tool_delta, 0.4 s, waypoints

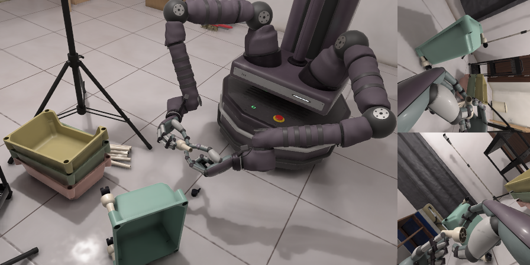R 15 753 844, 50 11 -86, -83 -21 -51, 43, tips 15 13 139, 24 71 140, 7 71 140, -8 32 70, -22 32 62. L 48 738 798, -83 -11 55, 51 -57 65, 2, tips 15 -28 139, 15 -54 141, 7 -37 66, -9 -37 57, -23 -35 52. Camera 1024, 7 63 77, 99 -11 0

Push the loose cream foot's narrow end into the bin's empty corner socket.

R500500500500500500494t500503500i500499500m500499500r499500500l500500500 L500500500500500500498t501487496i502514494m500500500r500500500l500500500
